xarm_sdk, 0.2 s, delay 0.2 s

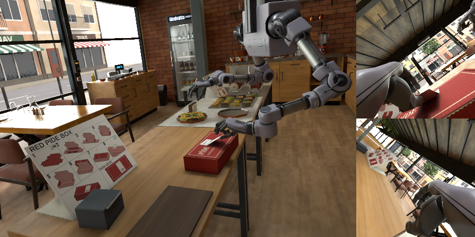R 376 -291 1002, 53 -6 -84, 84 14 52, 45, tips 15 17 124, 23 76 125, 5 77 125, -11 40 66, -27 37 59. L 403 244 919, 61 -46 -65, -52 39 -76, 16, tips 15 -31 125, 22 -62 125, 5 -63 125, -11 -40 66, -27 -37 60. Base. Camera 786 1331 1339, -17 -95 -27, -97 20 -11
right.set_servo_cartesian([376.0, -290.5, 1002.0, 148.3, 7.0, 94.9])
right.set_gripper_position(398)
right.move_thumb(14.6, 16.6, 124.2)
right.move_index(23.1, 76.3, 125.4)
right.move_middle(5.0, 76.8, 125.5)
right.move_ring(-11.3, 39.8, 66.4)
right.move_little(-27.0, 37.3, 59.1)
left.set_servo_cartesian([403.4, 243.7, 918.6, -130.2, -0.1, -127.1])
left.set_gripper_position(143)
left.move_thumb(15.1, -31.3, 124.6)
left.move_index(21.8, -62.1, 125.5)
left.move_middle(5.0, -62.6, 125.0)
left.move_ring(-11.3, -40.0, 65.5)
left.move_little(-27.0, -37.2, 59.8)
base.move(0.0, 0.0, 0.0)

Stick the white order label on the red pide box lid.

right.set_servo_cartesian([376.2, -290.6, 1002.1, 148.3, 7.1, 94.9])
right.set_gripper_position(400)
right.move_thumb(14.6, 16.6, 124.3)
right.move_index(23.2, 76.2, 125.4)
right.move_ring(-11.5, 39.7, 65.6)
right.move_little(-27.2, 37.2, 59.1)
left.set_servo_cartesian([414.9, 234.3, 923.2, -141.3, 0.0, -127.4])
left.set_gripper_position(141)
left.move_thumb(14.8, -31.0, 124.2)
left.move_index(21.9, -61.4, 125.6)
left.move_middle(5.0, -62.9, 125.0)
left.move_ring(-11.5, -40.2, 64.9)
left.move_little(-27.2, -37.1, 59.9)
base.move(0.1, 0.1, 0.0)
